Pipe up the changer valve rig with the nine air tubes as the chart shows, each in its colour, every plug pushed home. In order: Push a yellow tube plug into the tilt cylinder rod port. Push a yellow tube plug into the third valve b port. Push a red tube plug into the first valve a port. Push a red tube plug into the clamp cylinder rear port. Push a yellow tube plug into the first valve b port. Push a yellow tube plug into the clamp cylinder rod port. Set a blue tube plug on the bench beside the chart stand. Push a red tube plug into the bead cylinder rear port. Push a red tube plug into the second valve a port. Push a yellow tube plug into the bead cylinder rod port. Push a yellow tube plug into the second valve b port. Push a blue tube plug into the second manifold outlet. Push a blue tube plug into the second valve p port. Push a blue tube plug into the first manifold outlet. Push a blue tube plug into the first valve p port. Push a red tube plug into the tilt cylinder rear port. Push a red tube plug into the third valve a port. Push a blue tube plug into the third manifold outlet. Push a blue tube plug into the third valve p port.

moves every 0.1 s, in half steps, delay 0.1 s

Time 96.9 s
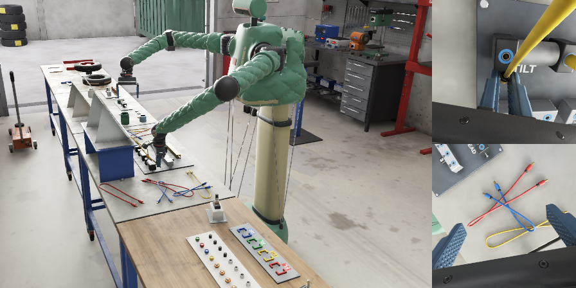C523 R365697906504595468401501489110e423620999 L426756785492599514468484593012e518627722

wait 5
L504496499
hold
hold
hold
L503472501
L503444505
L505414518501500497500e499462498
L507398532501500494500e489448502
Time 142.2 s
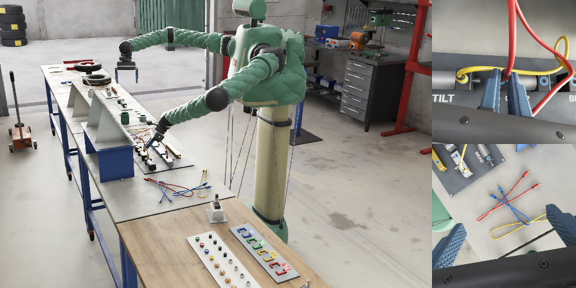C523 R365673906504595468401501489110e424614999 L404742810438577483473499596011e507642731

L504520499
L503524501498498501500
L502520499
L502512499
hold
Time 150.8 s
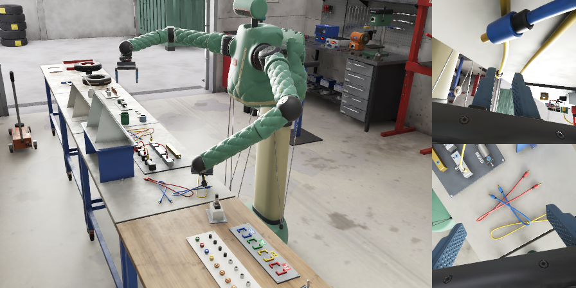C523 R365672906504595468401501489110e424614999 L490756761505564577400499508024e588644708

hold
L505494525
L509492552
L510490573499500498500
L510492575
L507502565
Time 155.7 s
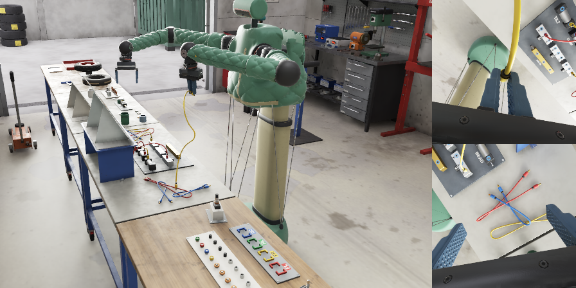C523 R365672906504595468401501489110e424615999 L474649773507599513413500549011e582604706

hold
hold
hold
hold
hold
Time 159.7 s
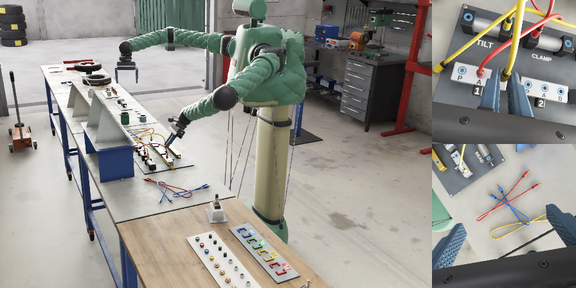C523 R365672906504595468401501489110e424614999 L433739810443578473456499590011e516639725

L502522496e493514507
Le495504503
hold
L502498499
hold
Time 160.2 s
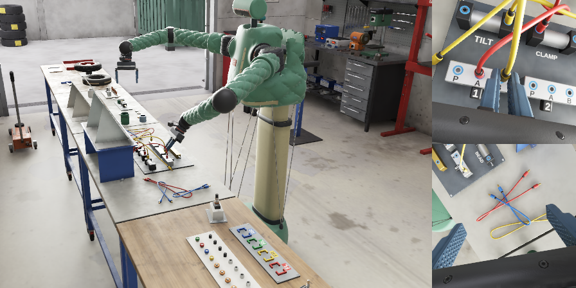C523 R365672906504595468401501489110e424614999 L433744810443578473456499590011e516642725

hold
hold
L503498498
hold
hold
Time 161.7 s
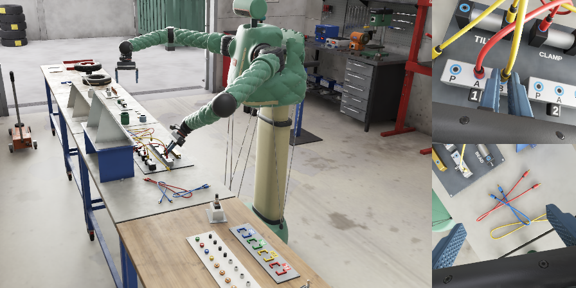C523 R365672906504595468401501489110e424614999 L433748810438572469456500590011e515648727

L502522499e488510511
L501534497502500496500e487516513
L501542497e488514511
L499540496e492518510
L499532496
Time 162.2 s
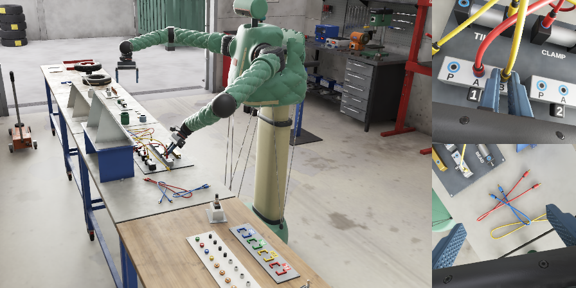C523 R365672906504595468401500489110e424614999 L433751810438572469455500590012e515649728

L501518497
L501504497502500496500
L502498499502500499500
L502494499
hold
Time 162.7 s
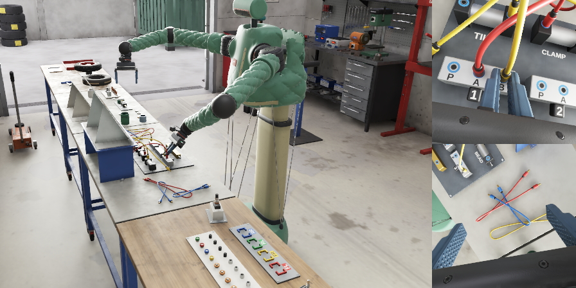C523 R364673906504595468401501489110e424615999 L433751810438572469456500590011e515650728

hold
hold
hold
L502494499498500501510
hold
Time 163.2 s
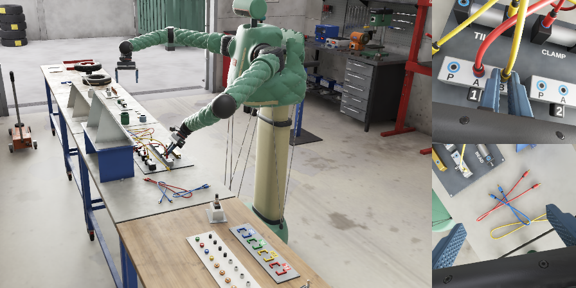C523 R365672906504595468401501489110e424614999 L433751810438573469456500590011e515649728

hold
hold
hold
L504496499
L508492502e492494503
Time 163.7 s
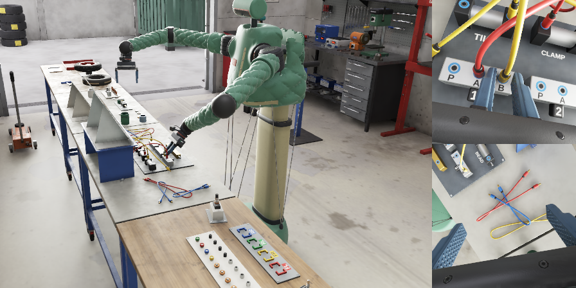C523 R365672906504595468401501489110e424614999 L433750810438572469456501590021e515649728

L516480506e494488499
L524466510e498484497
L534446515e504480492
L544430519502502499500e508466487
L549426520504508492500e515452480
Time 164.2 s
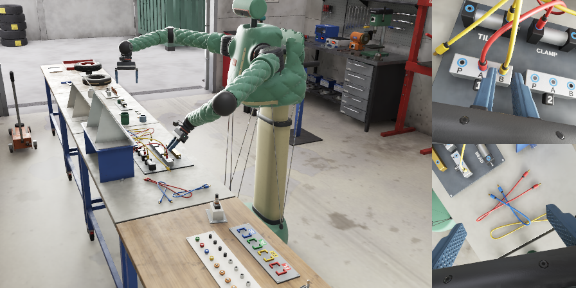C523 R365672906504595468401501489110e424614999 L438742812438572469456500590021e516646726

L552426516505516487504e525442476
L551440511509526477500e536432471
L552450506512534471500e542416469
L550458503511538466500e535408477
L547464498507540464500
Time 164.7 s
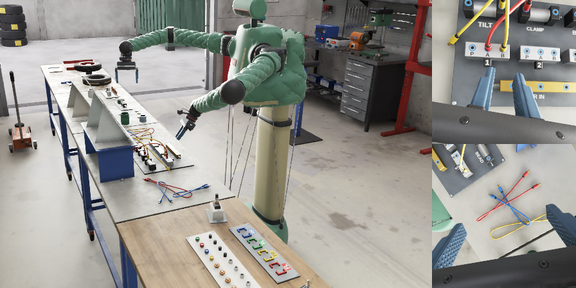C523 R365672906504595468401501489110e424614999 L451726815447584486475500597025e524630719

L534476487505542461500
L519488475502542460500e520444491
L502504460500540461500e512476497
L493514450498540461500e502494499
L485514445494540463500e475486512
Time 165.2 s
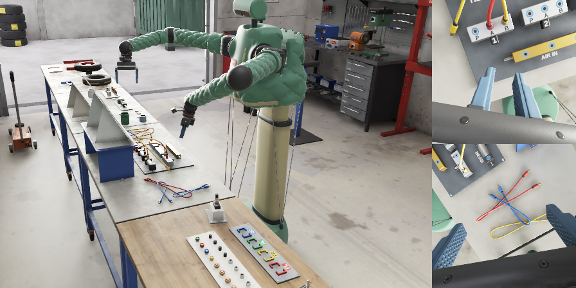C523 R365672906504595468401501489110e424615999 L456723810476597502511501599025e532613715

L484518443493542464500
L480518446489540466500
L476522444489536469500e451504521
L473536446489528476500e457542519
L468550445492520484500
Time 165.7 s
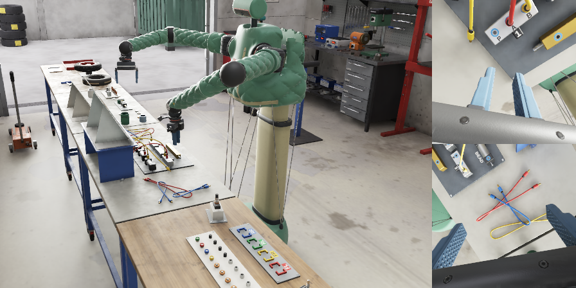C523 R364672906504595468401501489110e424614999 L449730794508600496545500589025e523611719

L460562447493512490500
L454562449497508495500
L459560457498506497500
L469546465496504498500
L485526481
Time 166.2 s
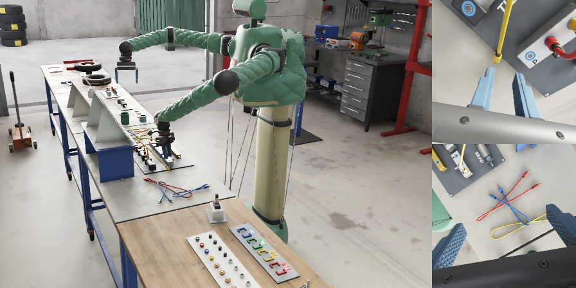C523 R365673906504595468401501489110e424614999 L439744783514599493552499585025e517620722

L496508493
hold
hold
hold
hold
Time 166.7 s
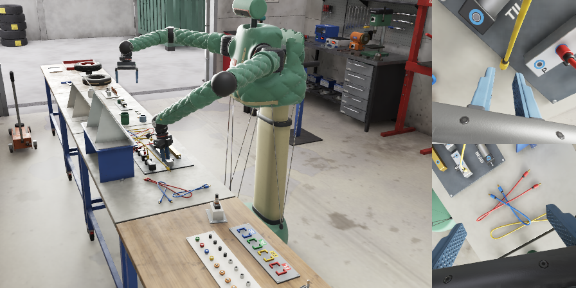C523 R365672906504595468401500489110e425614999 L438747782514599491552500585025e515622723

L506518498500500500497e487514509
Re489502488 L509536496e485526510
L512546497e483530511
L511544495e485532510
L507532496
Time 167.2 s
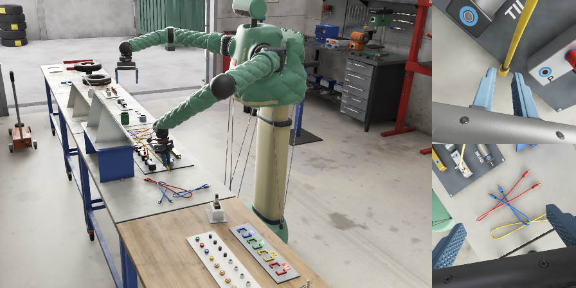C523 R365673906504595468401501489110e424615999 L439754781514599491552500585022e514625724

L507526496
L506514498
hold
hold
L503496501501500502477
hold
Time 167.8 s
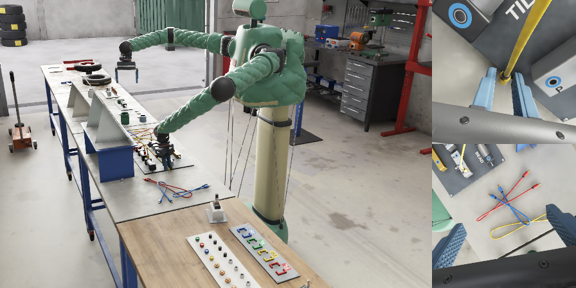C523 R365672906504595468401501489110e425615999 L440759781514599491552500585022e514628725

L502498499
hold
hold
hold
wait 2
L504474502500498500500
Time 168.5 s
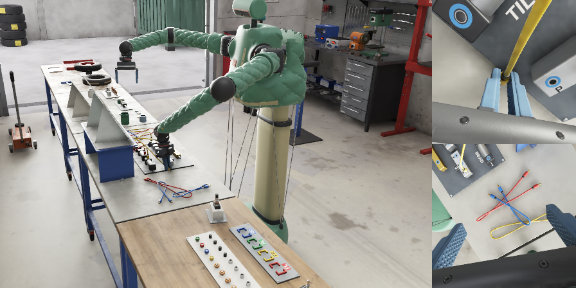C523 R365672906504595468401501489110e424615999 L440759781514599492552500585011e514628724

L506446508500494500500
L513418523500484500500e507464496
Re487496485 L522404540501472502500e507456493
L525396558501462502500e504454495
L527400569501454502500
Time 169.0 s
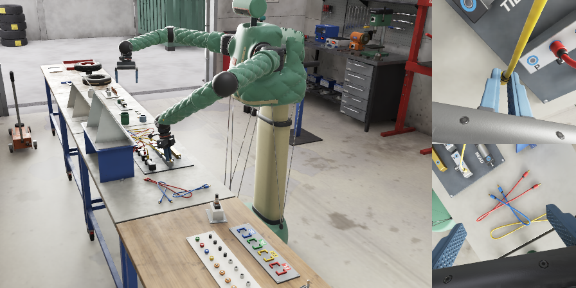C523 R365673906504595468401500489110e425614999 L442742787513599494540500592011e518618722

L504394574501448502500
L483406572501446502500e471468517
L458416570501444502500
L436422567501444504500
L424440559501452504500
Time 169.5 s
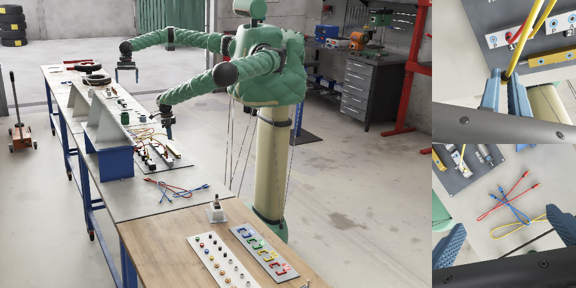C523 R365672906504595468401501489110e424614999 L440720803513599500499500600011e514610724

L415454550499460503500e430490547
L409472540501468502500e426502552
L403484534499474503500e426512555
L402494530499478503500e425516560
L404496529499478506500
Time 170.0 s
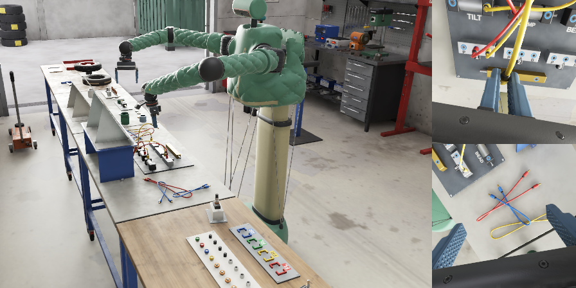C523 R365673906504595468401501489110e424614999 L417711816511599504465500594011e499608735

L416516530495480511500
L434538530491484518500
L459572532486486529500e450530548
L478590529480488538500
L493590522474492544500
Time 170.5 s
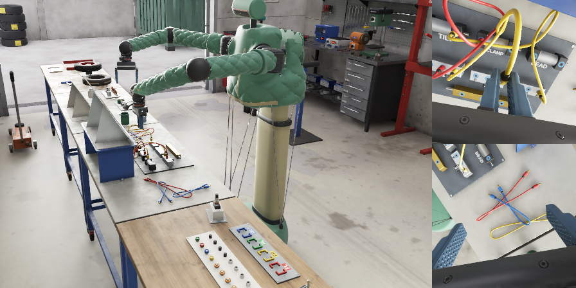C523 R365672906504595468401501489110e424614999 L396721825496600497448500586011e483612749

L499572513471494546500
L503550508469494547500
L504532502467494548500e466524540
L502524496469494547500
L502524496471496543500e478558529
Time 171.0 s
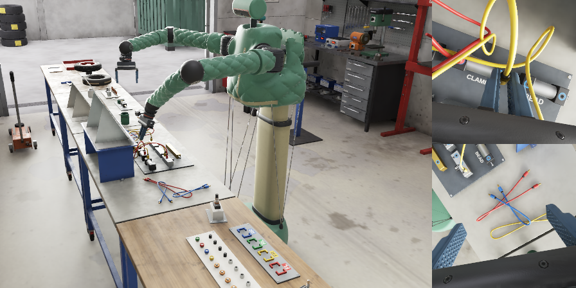C523 R365672906504595468401501489110e424614999 L395735827463589474443501582011e477616756

L503528498476496536500e489584519
L502526496482498527500e492574517
L503518498490500514500
hold
hold
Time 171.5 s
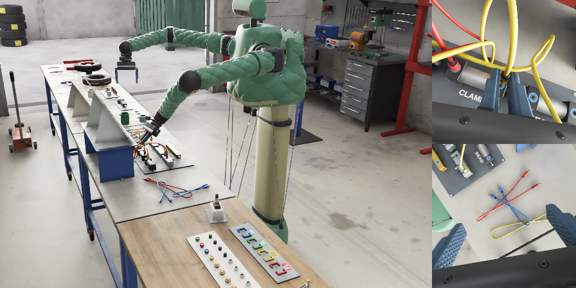C523 R365673906504595468401501489110e424614999 L395742827441569458441500581011e475629760

hold
hold
L501508497
L501518497499500503500
L502522499
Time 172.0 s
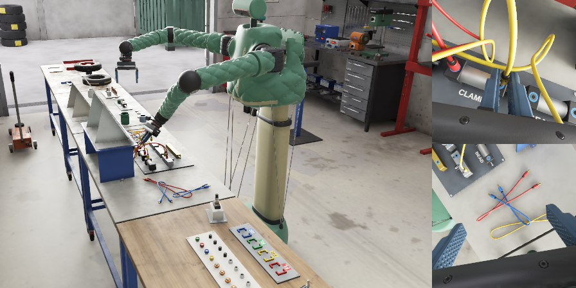C523 R365672906504595468401501489110e424614999 L395743827441569458441500581011e475630760

L504518499
L503508498
L502504499
hold
hold
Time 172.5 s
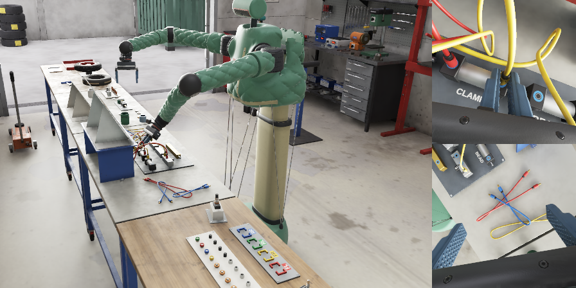C523 R365672906504595468401501489110e424614999 L395746827441568457441500581011e475633760

hold
L502510499
L502520499502500499500
L501532497503500498500e505544504
L501540497504500495500e513562498
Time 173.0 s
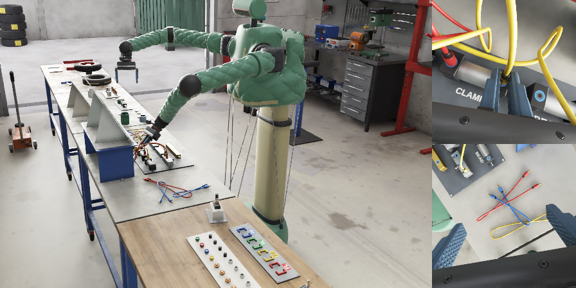C523 R365672906504595468401500489110e424614999 L395748827441568457441500581011e475635761

L499538496e512556499
L499532496
L501518497504502495500
L501502497502502496500
L502496499
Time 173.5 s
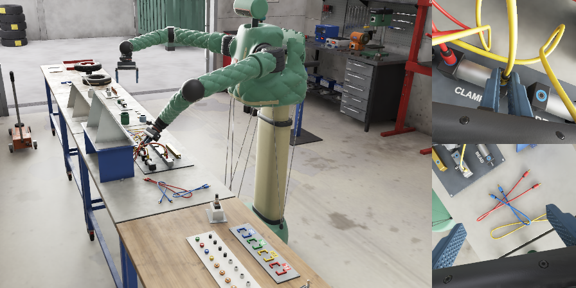C523 R365673906504595468401501489110e424614999 L395749827440567457441500581011e477641759

L502494499502500499500
L502492499
hold
hold
hold
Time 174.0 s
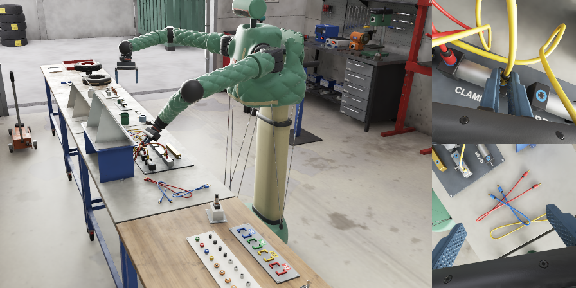C523 R365672906504595468401501489110e424614999 L395749827441569457441500581011e478640758

R513514505507514500460 L502492499499500503510
R525532512514528500460
R538548518522540500460 L503490501
R542554520526546499460 L509490503e491496511
R546560522527550497460 L518478509
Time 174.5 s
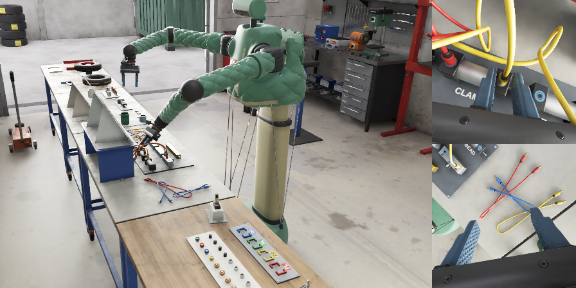C523 R370680909499598478401501510070e425614999 L395748827441568457441499581021e478640758

R543558521527550494460 L526462517
R537560519525550490477 L537442523e498474497
R528558513525550488500 L543420529e497458495
R517560508524552486500 L545398530e497448495
R510556501523552484500 L543390529499500498500e500446493
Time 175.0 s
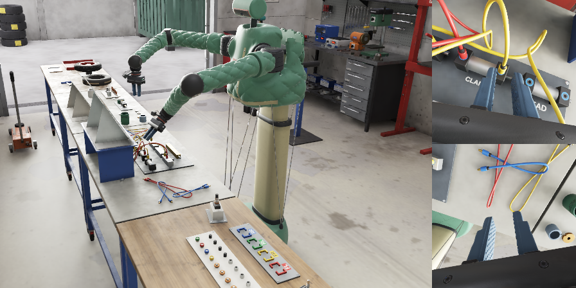C523 R378697913503600503418501557025e420617999 L404731833440568457441499581021e478630756

R506560498522552483500 L541380521501502497500e507436486
R507558496520552479500e463520441 L542376508501506497500e518424476
R507558496517552479500 L550384488502512496500e539424457
R507556493514552478500 L562392470504518495500e563418436
R509558492513552477500 L572402454504524492500e590422418
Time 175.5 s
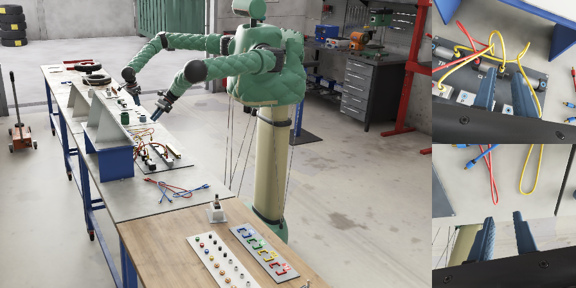C523 R379712913523596513448501585025e414621999 L414705835440570461446500584021e482614750

R509556492512552475500 L579408445504528492500e608420413
R506554491508550476500 L580418439505530489500e623430415
R505554489505550475500 L576422434505532489500e642436414
R504556488502550474500 L574442424504536488500e659452417
R500556486501552473500 L570460410503538486500e676464418
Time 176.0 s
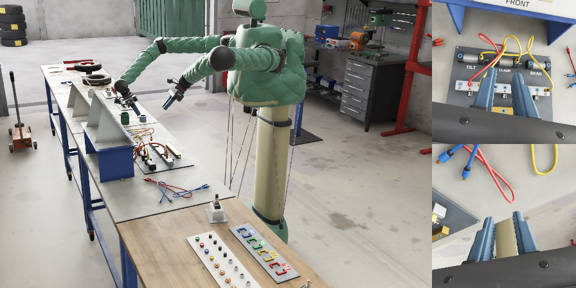C523 R380729910551586502496500600025e410632999 L435682818438577483474500596021e521591723

R492556481498552472500 L565482396503540486500e682476430
R484556477495552475500 L562494388502544484500e684484444
R479552473493550476500 L559500388502544484500e669488461
R474550472492548477500 L559500390499542484500e650490476
R474544476489540481500 L558498396497540485500e625494488
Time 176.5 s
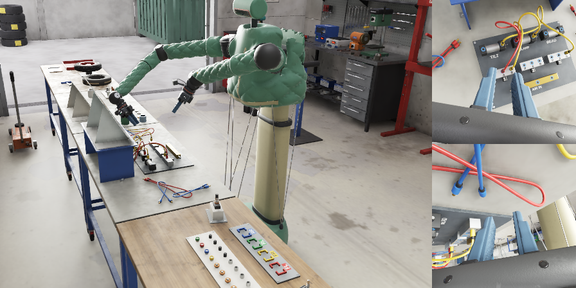C523 R376742905564573476536499593025e410642999 L449680793445584504507499600021e560588710

R478538481490534485500 L556500397497540485500e615502492
R486520486494522492500 L553500399496540486500e603534491
R497508495498510497500 L552508398494540487500e590580490
R502498499 L548518396494538487500e575596490
L541532396494536487500e547582495
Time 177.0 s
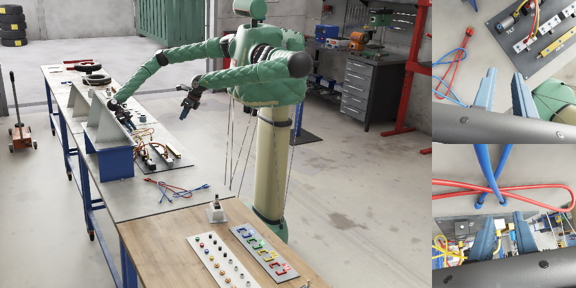C523 R372749901564564458555500583025e411650999 L462682766460590518541500591021e594595708

L528542406493532490500
L520548412492530491500
L515546422493528493500
L514540435494524494500
L510526454495516496500
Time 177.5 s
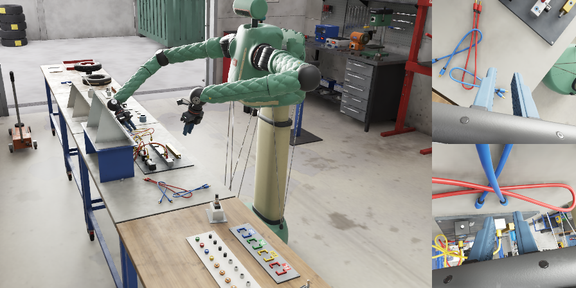C523 R372749901564565458555500584025e411650999 L468693742473594523564499577021e604609707

hold
L503498498
hold
hold
hold
hold
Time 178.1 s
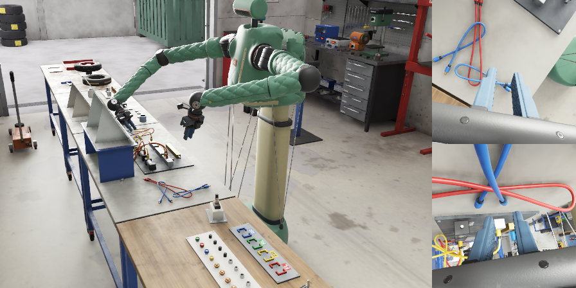C523 R372749901564565458555500584025e411650999 L469696738476594523568500573021e604610707

R502496499 L499496506
hold
hold
hold
R517506493502500503497
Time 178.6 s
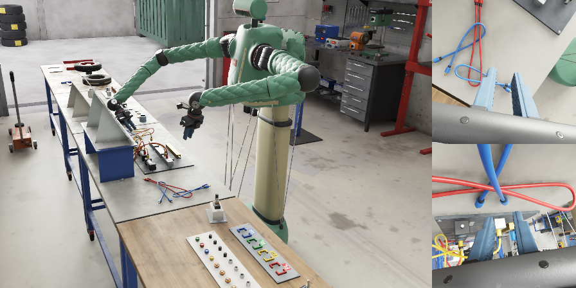C523 R372748901564565458555500584025e411650999 L469696738476594523568500573021e604610707

R534514482504500507500
R546522476506498508500
R546524476504498509500
R537528480503500508500
R524530489
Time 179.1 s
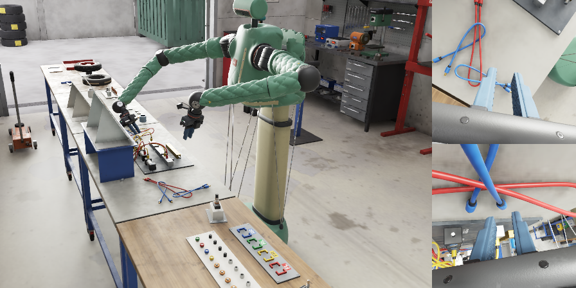C523 R382754895560570461554500584022e412651999 L469696738476594523568500573021e604610707

R513528494501500502500
R506524498
R504512499e492508477
hold
R501496502
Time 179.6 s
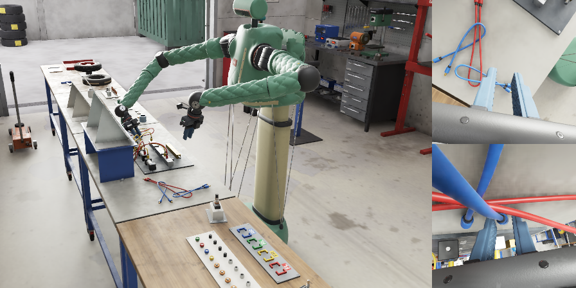C523 R383760894559571462554500584022e411653999 L469696738476594523568500573021e604610707

R502498503500500500478
hold
hold
hold
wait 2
R494480509
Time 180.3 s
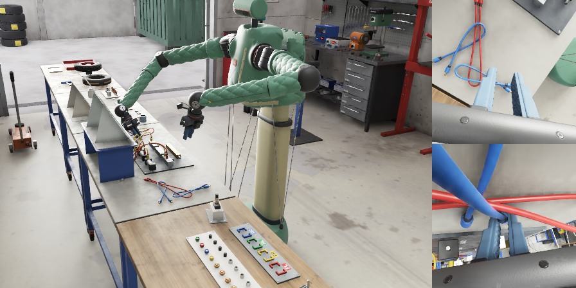C523 R384759894559571462554500584012e411653999 L469696738476594523568500573021e604610707

R486460519
R474450537
R464458551
R451470564
R449482571e501494504
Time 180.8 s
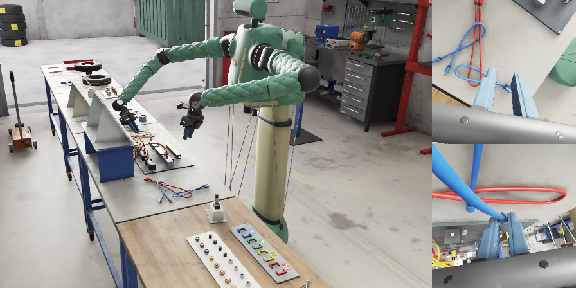C523 R377751902559571462554500584012e413649999 L469696738476594523568500573021e604610707

R447492575e496494498
R445494573
R453496563
R463494552
R480494531
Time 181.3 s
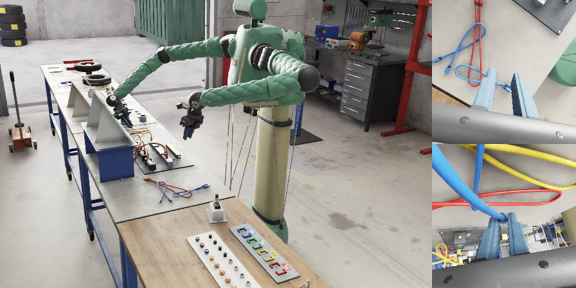C523 R364749919559571462554500584012e414647999 L469696738476594523568500573021e604610707

R495496513
hold
hold
hold
hold
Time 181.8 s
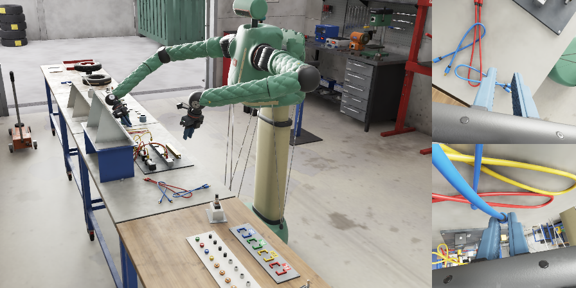C523 R362749921559571462554500584012e414647999 L469696738476594523568500573021e604610707

hold
hold
hold
R501476497501502502500
R500452493503504505500
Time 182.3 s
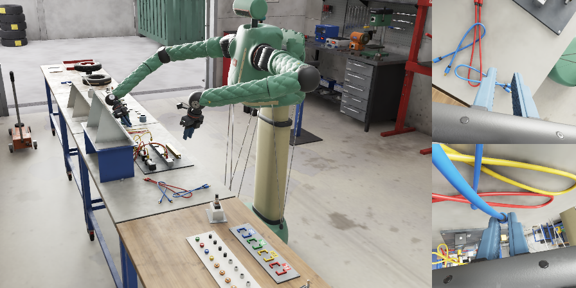C523 R362749921559571462554500584012e414647999 L469696739476594523568500573021e604610707

R499428491506506508500e496464508
R499418488507506510500e498458511
R497412488508508512500e498454511
R496412486511510517500
R491410487516512520500
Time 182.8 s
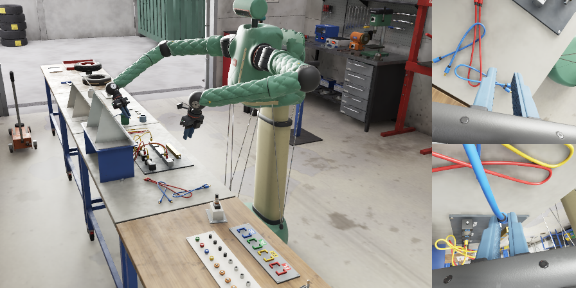C523 R361731918551578463559500581012e416637999 L469696739476594523568500573021e604610707

R489410488520512525500
R488414489522512526500
R488416489522512526500
R489424491521510524500e489454488
R492440496518508519500
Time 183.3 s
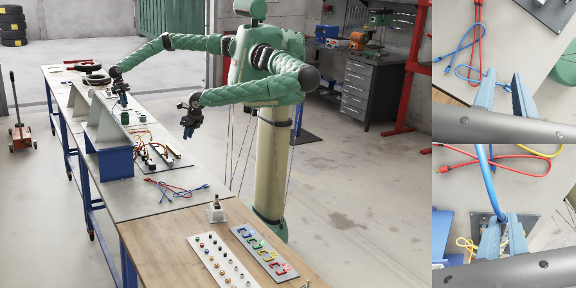C523 R358709915528592474568500574012e418624999 L469696739476594523568500573021e604610707

R496464498511504512500
hold
hold
hold
hold
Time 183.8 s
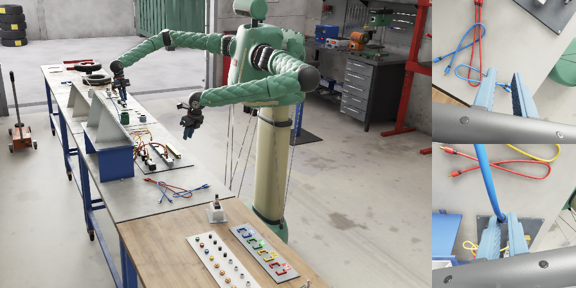C523 R357703914521596480570500572012e418619999 L469696738476594523568500573021e604610707

R503496501
hold
hold
hold
hold
